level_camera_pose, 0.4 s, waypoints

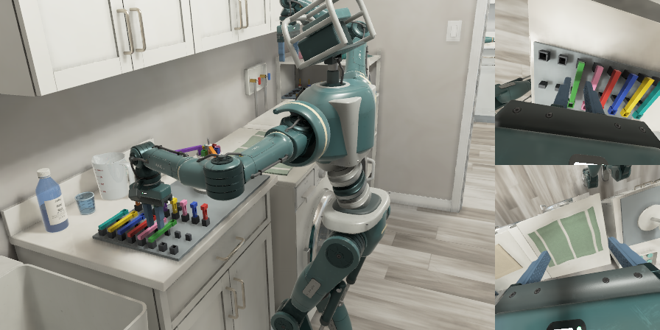R 150 262 1777, 0 100 0, -53 0 -85, 110. L -298 604 1094, 0 100 1, -89 0 45, 26. Base. Camera 680, -2 37 93, 100 6 0
R537565694500600500447500415110 L426651524500600501411500545026 B500500500

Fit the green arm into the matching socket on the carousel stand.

L425658524
